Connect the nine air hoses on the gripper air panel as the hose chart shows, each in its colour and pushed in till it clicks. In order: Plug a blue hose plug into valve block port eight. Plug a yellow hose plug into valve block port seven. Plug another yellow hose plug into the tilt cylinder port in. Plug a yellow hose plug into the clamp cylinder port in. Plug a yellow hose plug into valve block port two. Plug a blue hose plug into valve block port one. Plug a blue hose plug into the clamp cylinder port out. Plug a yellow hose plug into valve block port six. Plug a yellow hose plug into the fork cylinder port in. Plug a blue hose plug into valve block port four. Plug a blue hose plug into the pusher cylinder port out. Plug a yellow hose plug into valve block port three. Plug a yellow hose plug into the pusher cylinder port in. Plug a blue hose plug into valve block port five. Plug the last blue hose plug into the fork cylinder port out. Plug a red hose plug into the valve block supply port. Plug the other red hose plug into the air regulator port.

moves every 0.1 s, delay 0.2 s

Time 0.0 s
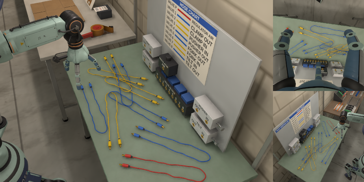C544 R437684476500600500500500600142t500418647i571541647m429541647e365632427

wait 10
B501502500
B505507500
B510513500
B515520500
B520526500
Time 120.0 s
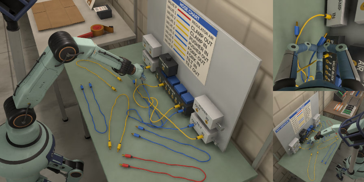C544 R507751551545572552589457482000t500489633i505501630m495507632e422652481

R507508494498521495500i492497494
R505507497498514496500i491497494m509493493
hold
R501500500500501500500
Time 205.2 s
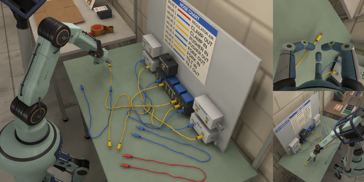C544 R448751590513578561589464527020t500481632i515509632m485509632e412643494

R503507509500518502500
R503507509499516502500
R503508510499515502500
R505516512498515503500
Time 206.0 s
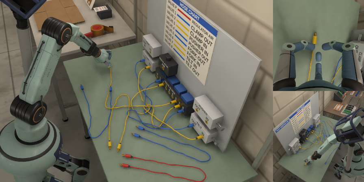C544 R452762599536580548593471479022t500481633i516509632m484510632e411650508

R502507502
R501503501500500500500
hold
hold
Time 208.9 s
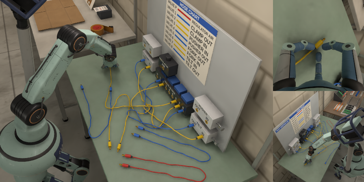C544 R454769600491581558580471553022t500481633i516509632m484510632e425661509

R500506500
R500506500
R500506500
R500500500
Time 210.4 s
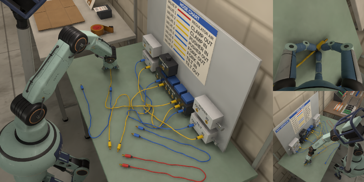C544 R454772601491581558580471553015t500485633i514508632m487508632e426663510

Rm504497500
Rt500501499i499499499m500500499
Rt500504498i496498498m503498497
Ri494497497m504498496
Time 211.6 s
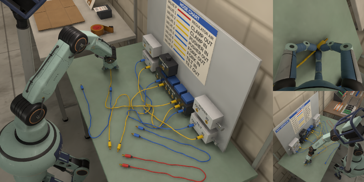C544 R454772600491581558580471553011t500486633i513507631m490506632e426663510

hold
R500501501
R500500501501500500500
R499498501504500501500
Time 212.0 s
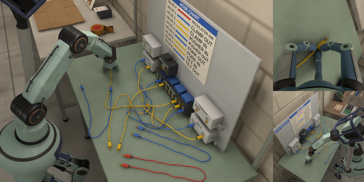C544 R454772600491581558580471553011t500486633i512507631m490506632e426663510

R500495500507500501500
R500492499511500502500t500504498i498499500m504496498
R500490499514500502500m505496497
R502484499511500500500t500505497i497498499m506495496
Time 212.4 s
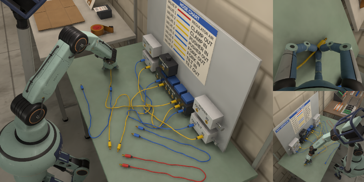C544 R454770601490576564580468551008t500488631i511507631m491505632e426662509

R503478498506501499500t500505498i495497497m507496495
R506472496502505498500
R510469495501510497500
R515467493500515497500
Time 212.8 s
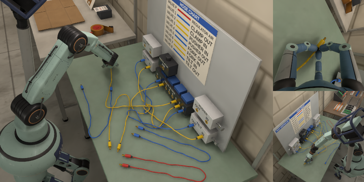C544 R455764600490567573580462546007t500488632i510506631m491505632e427659505

R519466491499520498500i499499500m505495496
R522469490499522499500t500505498i499499500m506495496
R522473489499524499500t500505497i498499499m507494495
R523475488499525499500
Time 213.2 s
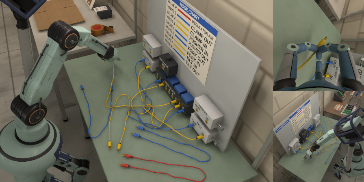C544 R463748597511567573588459524003t500489632i507504629m492506632e420649498

R522478487499525500500t500506496i496498498m509493493
R524479485500527501500t500507495i495498497m510492492
R525480484500528501500
R526483482500529501500t500508495i495498497
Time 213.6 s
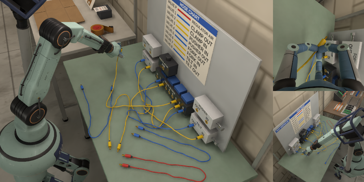C544 R473738591537568563591459490002t500490632i506503629m492506633e414643492

R527486482501529501500
R530491484502528501500
R533496486501528501500
R535504492501523501500
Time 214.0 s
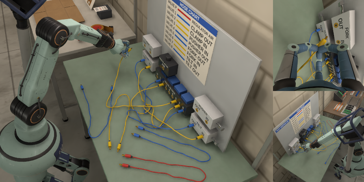C544 R484731583556569546582462457002t500490632i506503629m493507633e411642491

R533510498501516500500
R527512502500509499500
R519510504500504499500
R512507504500502499500t500507496i496498498m509492493
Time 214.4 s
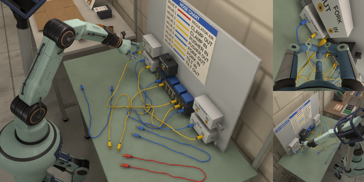C544 R500733579567569526563465431002t500490632i506503629m493507633e416647498

R507505502t500505496i498499499m508493494
hold
R501501501t500506496i497499499
R500500501
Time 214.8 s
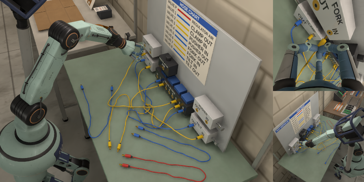C544 R505736580569569524561464429002t500490633i506503629m493507634e419651501

hold
hold
R501499502500501500500
R503498504500503500500t500505497i498499499m507493494
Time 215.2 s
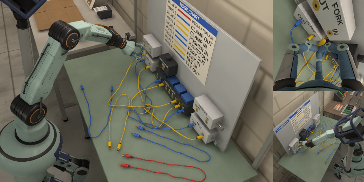C544 R505736581569568524561464429002t500490633i506503630m493507634e419652502

R503498505500503499500m507494494
R503499504500503499500
R503498504500503500500
R503498504500503500500
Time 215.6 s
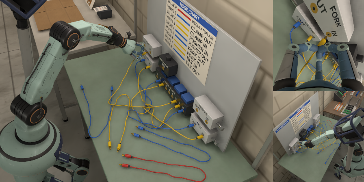C544 R506735582570568522559464428002t500490633i506503630m493507634e420653503

R504499504
R504501502m506494495
R504502499
R503503498
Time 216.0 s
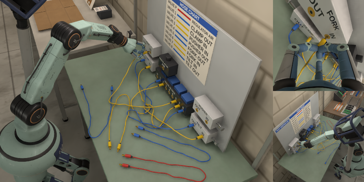C544 R507735584571568520556464425002t500490633i506503630m493507634e420655505

R503504498
R504504499
R504503499
R503501500
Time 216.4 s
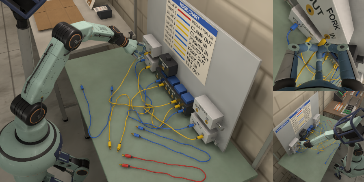C544 R509736583571568520556464425002t500490633i506503630m493507634e421655506

R503499501
R503498502m507493494
R503498502500500499500t500506496i497499498m508493493
Ri496498498m509493493
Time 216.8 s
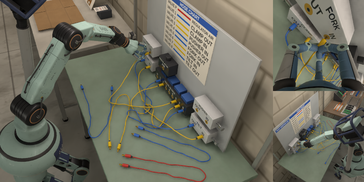C544 R510736583571568520556464425002t500490633i506503630m493506634e422656506

hold
hold
R505498502t500508495i495498497m510492492
R508497503t500509494i494497496m512491490
R509497503500500499500
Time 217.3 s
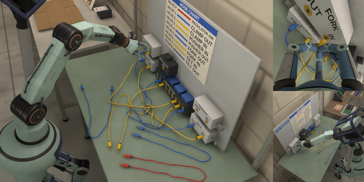C544 R510736583571567520556463426002t500490633i506503630m492506634e422656506

R508498503i494497496
R510499503
R511501503
R511501503
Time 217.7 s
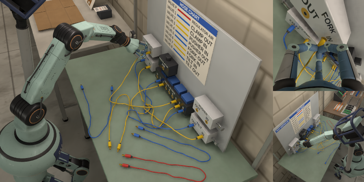C544 R512735584571567520555463426002t500490633i505503629m492506634e422657507

R509500502
hold
R510501503
hold
